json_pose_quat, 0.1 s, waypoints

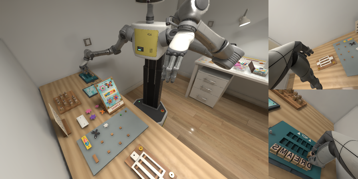R 324 -695 43, -6 1 -100, 94 -33 -6, 6, tips 16 35 134, 17 66 136, 7 48 68, -11 47 60. L 593 356 474, 0 0 -100, -100 0 0, 104, tips 9 10 133, 25 -112 135, 7 -113 135, -11 -113 131. Base. Camera 1015 451 712, -65 -43 -63, -52 85 -4
{"right": {"position": [0.324, -0.695, 0.043], "rotation": [0.023, -0.816, -0.577, 0.022], "gripper": 0.006, "thumb": [0.016, 0.035, 0.134], "index": [0.017, 0.066, 0.136], "middle": [0.007, 0.048, 0.068], "ring": [-0.011, 0.047, 0.060]}, "left": {"position": [0.593, 0.356, 0.474], "rotation": [0.001, 0.707, -0.707, -0.001], "gripper": 0.104, "thumb": [0.009, 0.010, 0.133], "index": [0.025, -0.112, 0.135], "middle": [0.007, -0.113, 0.135], "ring": [-0.011, -0.113, 0.131]}, "base": [0.000, 0.000, 0.000]}

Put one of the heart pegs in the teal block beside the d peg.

{"right": {"position": [0.330, -0.692, 0.064], "rotation": [0.042, -0.815, -0.576, 0.037], "gripper": 0.012, "thumb": [0.016, 0.031, 0.133], "index": [0.017, 0.070, 0.136], "ring": [-0.011, 0.046, 0.061]}}
